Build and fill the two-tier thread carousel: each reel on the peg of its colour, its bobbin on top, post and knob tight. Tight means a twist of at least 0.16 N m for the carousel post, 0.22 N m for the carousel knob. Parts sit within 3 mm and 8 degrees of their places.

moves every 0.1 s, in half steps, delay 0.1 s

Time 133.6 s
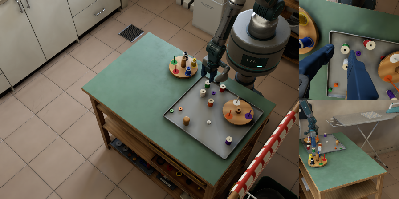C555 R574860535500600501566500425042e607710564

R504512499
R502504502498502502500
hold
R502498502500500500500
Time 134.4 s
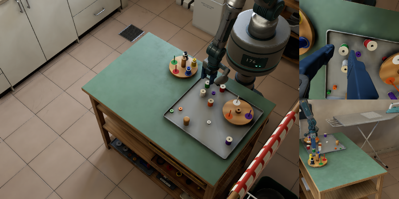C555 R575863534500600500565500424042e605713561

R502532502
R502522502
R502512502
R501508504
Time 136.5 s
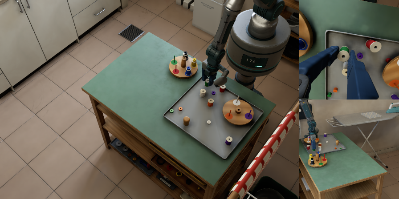C555 R574865535499600499564500423029e603715560

R463414540500512500500
R451420551502514500500
R442430559502516500500
R435440564502516500500
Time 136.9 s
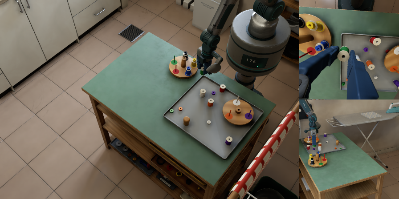C555 R565847544500600499556499417029e608705573

R434450568502514500500
R431456571502512502500
R429462574502512502500
R428470576502514502500
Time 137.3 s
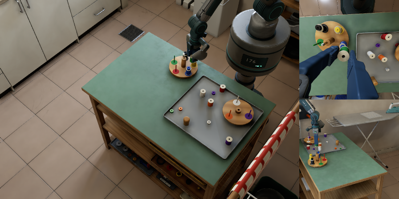C555 R550837559500600499547499412029e608702584

R426482576500516500500
R427494574500518500500
R436518566502518502500
R450540553502516502500
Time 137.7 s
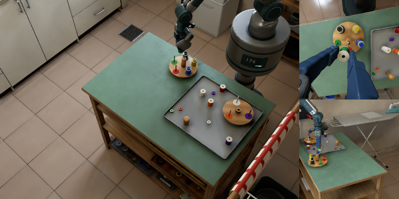C555 R534835575501600499535499407029e601704591

R468554535502512502500
R486556519500508502500
R497542507
R502526502500502502500
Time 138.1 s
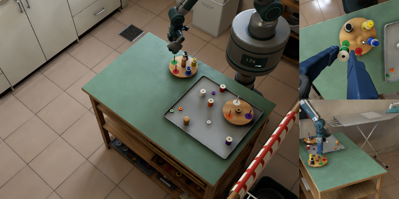C555 R528846581501600500528499404029e591711593

R502510502
R502504502
hold
hold
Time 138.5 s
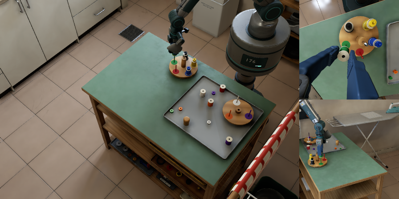C555 R527849581500600500527500404029e589713593

hold
R502502500
R502506500
R502510502
R502512502
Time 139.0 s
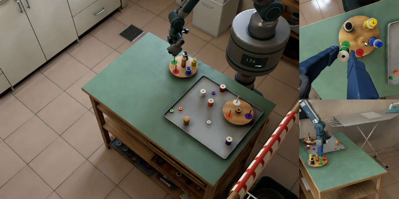C555 R527850581500600500527500404029e588713593

R502516502
R502520502
R502530502
R502540502
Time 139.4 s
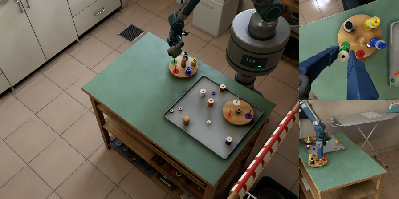C555 R527854581500600500527500404029e586715592

R502546502
R502544502
R502532502
R502520502
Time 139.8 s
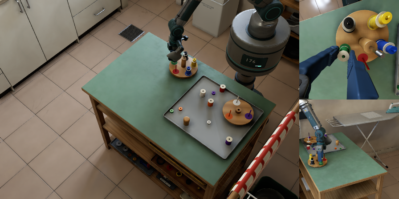C555 R527864581500600500527500404029e581721591

R502510502
R502504500
R502502500
hold
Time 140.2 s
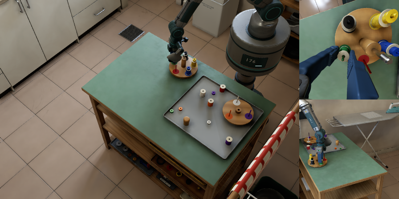C555 R527866581500600500527500404029e579723591

hold
R502502502500500500510
R502502502500500500508
hold
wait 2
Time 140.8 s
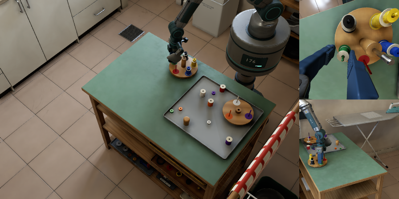C555 R527867581500600500527500404039e579723591

hold
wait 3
R502496500
R504490497
R504474497
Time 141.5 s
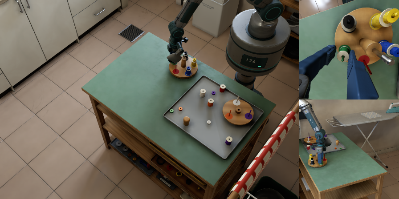C555 R527867581500600500527500404037e579723591

R502458500500498500500
R501448494498486500500
R501448485498472502500
R501458475500466502500
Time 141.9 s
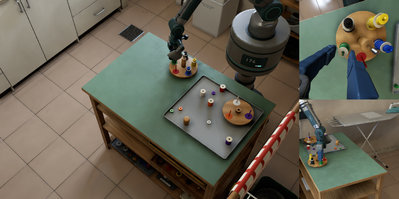C555 R527859580500600500531500405037e583719591

R500470467500466500500
R498480462500466500500
R498486460498464500500
R499490457498462500500
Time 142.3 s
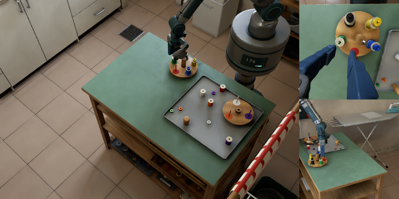C555 R527853573499600500554500416037e587716588

R499494453498462500500
R498496447498464500500
R498498441498464500503
R498500439498462502500
